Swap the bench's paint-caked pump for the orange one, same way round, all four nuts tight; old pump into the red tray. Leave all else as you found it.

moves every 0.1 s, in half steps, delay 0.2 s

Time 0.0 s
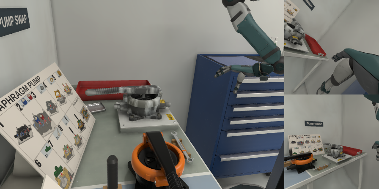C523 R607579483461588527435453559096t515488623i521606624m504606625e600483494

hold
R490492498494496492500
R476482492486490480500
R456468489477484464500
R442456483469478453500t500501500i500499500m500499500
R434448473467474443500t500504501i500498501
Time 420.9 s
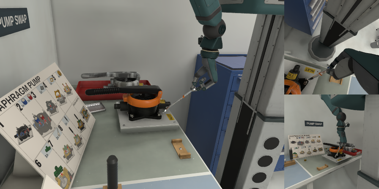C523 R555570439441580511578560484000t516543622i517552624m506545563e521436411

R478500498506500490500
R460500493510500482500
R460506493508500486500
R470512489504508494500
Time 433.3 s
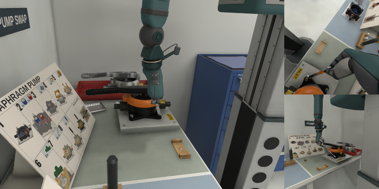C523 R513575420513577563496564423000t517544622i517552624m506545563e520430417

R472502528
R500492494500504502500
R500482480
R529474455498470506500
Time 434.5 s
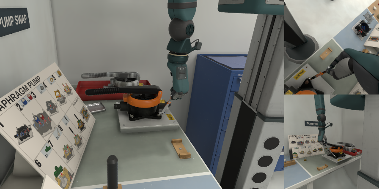C523 R534570418479580556528560425000t516544622i517552624m506545563e529422406

R568500601502400498500
R540498593502416498500
R521500558500450500500
hold
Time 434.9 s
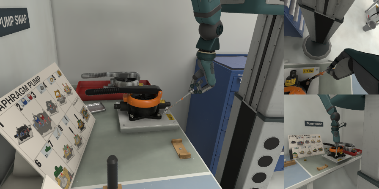C523 R552570435446580526572560466000t516544622i517552624m506545563e525431407

hold
hold
hold
R490500476500522500500
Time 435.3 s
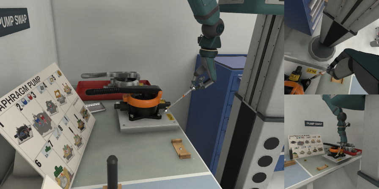C523 R555570441441580513578560482000t516545622i517552624m506545563e519436416

R477498452502538498500
R463498457506528492500
R454498481510510484500t501523488i506471483
R458504501508500486500
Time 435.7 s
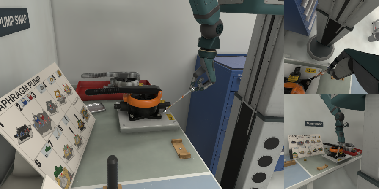C523 R553570437444580521575560472000t516545622i517553624m506545563e523432410

R468512499504506494500
R461516461504542502500
R439516421508580506500
R416516413508600508500
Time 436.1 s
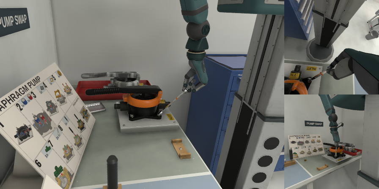C523 R546570435452583527579555471000t516545622i517553624m506545563e523427413

R397514436506606508500
R385510466504606508500
R382506492504606508500
R386506516504606506500t500520491i505473485
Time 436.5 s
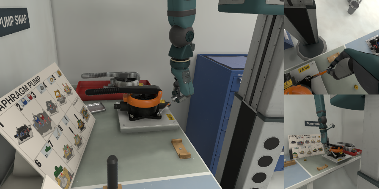C523 R533574422472580554550560437000t516545622i517553624m506545563e526427408

R393506536504604504500t499515493i504478488m500500499
R403504556504604504500t499508497i503484493
R419504565504596502500t499506498i502487494
R455498543502558502500
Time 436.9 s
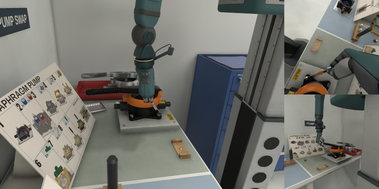C523 R509575422522577560484564425000t515544622i517553624m506545563e518431421

R484494510t500509497i503485494
R496486484500498502500t500508497i503487495
R503478470500488502500t500509497
R547472443496452508500t500513495i500486493m500500501
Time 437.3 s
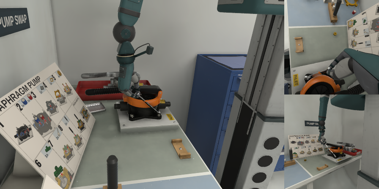C523 R498575431546576546452565441000t515542623i518552624m506545562e514433432

R605474426494412514500t500510496i498489494
R641482436494390510500t501509497i497490495
R649492463498386504500t505511496i497488494
R644498497500386500500t508514495i502482491
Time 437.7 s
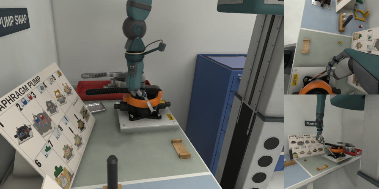C523 R507571421525579556470561427000t512544622i523550624m506545563e520426422

R639500532500386500500t509517493i502479489
R627502556502388500500t508520491i500478487
R613502578502390500500t510523489i503474485
R588500594502394498500t511524488i505473484
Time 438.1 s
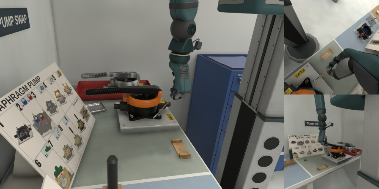C523 R535570419475580555532560427000t511544622i519551624m506545563e529422406

R562500605502400498500t512524487
R533498579500430498500
R517500536500468500500
hold
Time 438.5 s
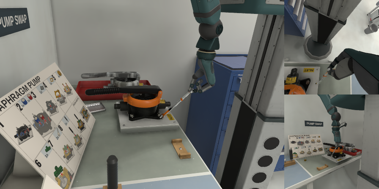C523 R552570436444580523574560470000t510545622i517551624m506545563e524432409

hold
Rt513524488i505474484
hold
Rt514521490i505477487
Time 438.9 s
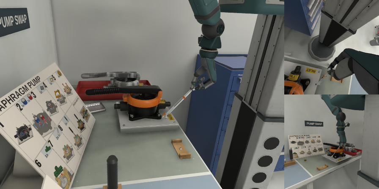C523 R555570440442580515577560481000t510545621i517551624m506545563e520435414

Rt514518492i504480489
Rt514516493i503482490
Rt514515494i503484492
Rt514513495i503485493
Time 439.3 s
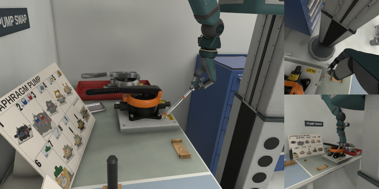C523 R554570440442580515577560480000t510544621i517551624m506545563e520435414

hold
Rt512512495i502485493
Ri503486494
Rt509512495i501485493
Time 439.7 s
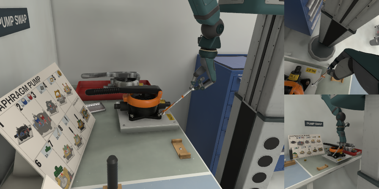C523 R554570440442580515577560480000t514543622i517551624m506545563e520435414

Rt506512495i496484491
Ri497484492
R500498498i500487494
Ri502489496
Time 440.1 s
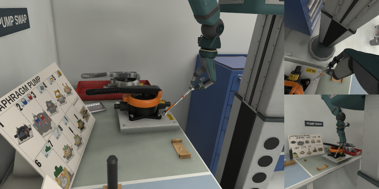C523 R554570440442580515577560480000t517542623i521551624m506545563e520435414

hold
R502500500
hold
Rt504514495i502490495
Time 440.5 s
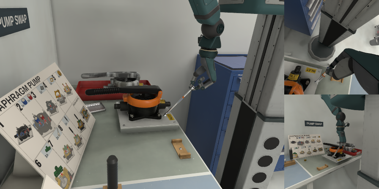C523 R554570440442580515577560480000t518541623i517551624m506545563e520435414

Rt504512496i502491496
Ri502492496
Rt503511496i501492496
hold
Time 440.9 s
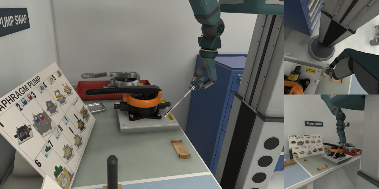C523 R555570440442580515577560480000t518541623i517551624m506545563e520435414

Rt503510496
Ri501492497
Rt503509497
hold
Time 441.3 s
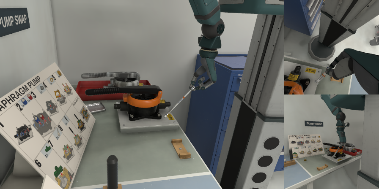C523 R555570440442580515577560480000t518541623i517551624m506545563e520435414

hold
R499496468500524500500t503513495i502490496
R497494434500550500500t503519492i503484493
R493492416500562500500t503520491i503483492
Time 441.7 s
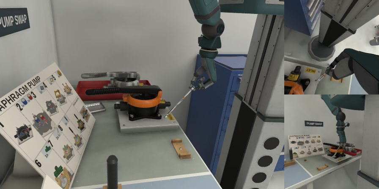C523 R555570440442580515577560480000t518541624i517552624m506545563e520435414

R487492416500564500500
R481494422500564500500i503483491
R479496428498564500500
R477500428500564500500
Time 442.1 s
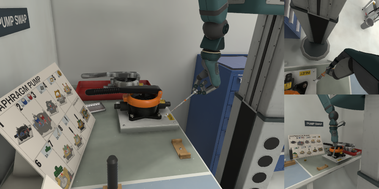C523 R553568425452580536564560452000t518542623i518551624m506545563e534426397

R479502430500562500500t502512495i502489495m500500499
R473502436500562500500t501506498i501495498
R469502447498564500500t501509497i501492497
R465504453498564500500t502512496i502490496
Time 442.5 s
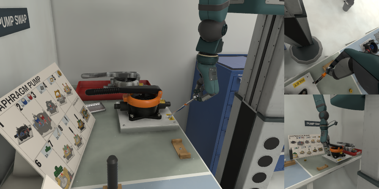C523 R550568411473580554536560429000t518542623i517551624m506545563e541422392

R465510455500560500500t501515494i502487495
R471524464500548500500t502517493i503485494
R478536480498536500500t502519492i503483492
R490542492498520502500t502520491i503482491
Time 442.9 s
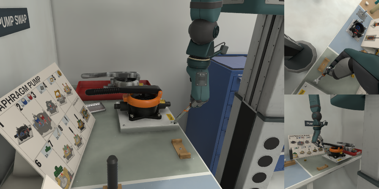C523 R544569401499580560501560420000t517541624i517552624m506545562e541422393

R498542498
R500542498500500500500
R500540496
R502532490
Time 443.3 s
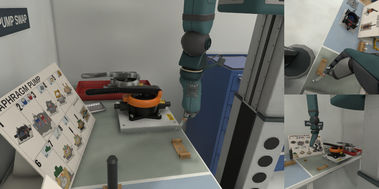C523 R542578398509580559488560421000t517542623i517551624m506545562e538430391

R504522482
R504518474
R506518476
R504510484t502516493i503486493
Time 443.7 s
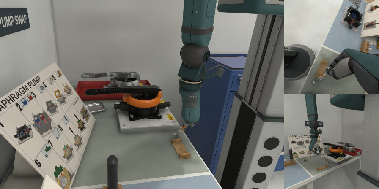C523 R542584396509580560488560421000t517542623i517551624m506545562e538437389

Rt500508497i501492497
R500500500t500505498i501494498
hold
Rt499504499
